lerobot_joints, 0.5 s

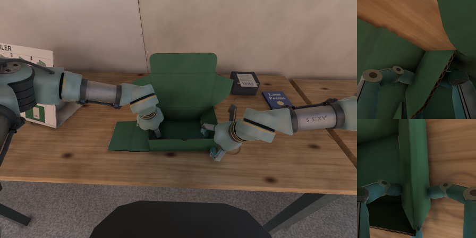R joints 95 41 -113 125 -146 63 26, 493 -110 28, 44 30 -85, -45 -74 -49, 45, tips 0 -33 136, 24 13 132, -26 16 134. L joints 96 26 -115 101 -133 73 34, 572 117 6, 38 0 -93, 81 -48 33, 1, tips 0 7 131, 11 -5 132, -6 -2 130. Torso joints 285. Base. Head 2 45. Camera 104 2 523, 71 2 -70, 3 -100 0
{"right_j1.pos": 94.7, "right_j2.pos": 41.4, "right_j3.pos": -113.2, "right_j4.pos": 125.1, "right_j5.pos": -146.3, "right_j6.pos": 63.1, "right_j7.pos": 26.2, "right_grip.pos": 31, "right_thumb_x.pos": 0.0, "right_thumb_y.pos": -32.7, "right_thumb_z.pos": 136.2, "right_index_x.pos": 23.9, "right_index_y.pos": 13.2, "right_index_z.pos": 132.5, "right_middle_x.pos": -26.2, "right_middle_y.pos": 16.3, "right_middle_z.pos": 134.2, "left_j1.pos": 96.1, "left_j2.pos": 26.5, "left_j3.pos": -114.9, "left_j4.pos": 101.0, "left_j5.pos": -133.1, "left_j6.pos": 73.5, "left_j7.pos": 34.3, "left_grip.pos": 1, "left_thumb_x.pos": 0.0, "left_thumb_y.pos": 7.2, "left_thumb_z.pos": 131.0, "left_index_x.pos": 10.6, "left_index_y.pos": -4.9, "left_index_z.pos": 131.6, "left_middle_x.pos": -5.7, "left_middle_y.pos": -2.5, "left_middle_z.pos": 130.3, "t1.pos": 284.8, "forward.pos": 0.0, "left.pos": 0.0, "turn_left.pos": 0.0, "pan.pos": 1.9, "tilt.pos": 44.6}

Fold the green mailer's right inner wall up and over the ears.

{"right_j1.pos": 94.0, "right_j2.pos": 40.3, "right_j3.pos": -114.8, "right_j4.pos": 126.9, "right_j5.pos": -152.0, "right_j6.pos": 68.8, "right_j7.pos": 29.4, "right_grip.pos": 14, "right_thumb_x.pos": 0.0, "right_thumb_y.pos": -23.7, "right_thumb_z.pos": 129.1, "right_index_x.pos": 16.3, "right_index_y.pos": 9.8, "right_index_z.pos": 128.9, "right_middle_x.pos": -18.8, "right_middle_y.pos": 11.7, "right_middle_z.pos": 130.8, "left_j1.pos": 94.9, "left_j2.pos": 25.9, "left_j3.pos": -115.7, "left_j4.pos": 100.4, "left_j5.pos": -134.3, "left_j6.pos": 73.2, "left_j7.pos": 35.1, "left_grip.pos": 0, "left_thumb_x.pos": 0.0, "left_thumb_y.pos": 2.2, "left_thumb_z.pos": 127.4, "left_index_x.pos": 0.1, "left_index_y.pos": -0.4, "left_index_z.pos": 125.6, "left_middle_x.pos": -0.4, "left_middle_y.pos": -0.2, "left_middle_z.pos": 126.1, "t1.pos": 284.4, "forward.pos": 0.0, "left.pos": -0.1, "turn_left.pos": 0.0, "pan.pos": 1.8, "tilt.pos": 44.5}
